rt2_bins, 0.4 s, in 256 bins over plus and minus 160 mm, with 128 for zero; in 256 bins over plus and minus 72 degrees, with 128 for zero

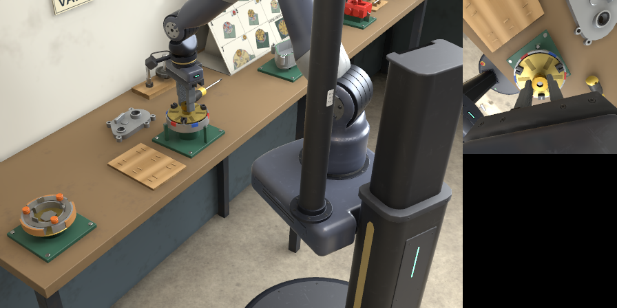R 436 203 108, 0 0 -100, 99 12 0, 30. Base. Camera -786 745 894, 71 -39 -58, -49 -87 -1

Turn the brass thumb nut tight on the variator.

0 128 128 128 128 128 44 254 128 128 128
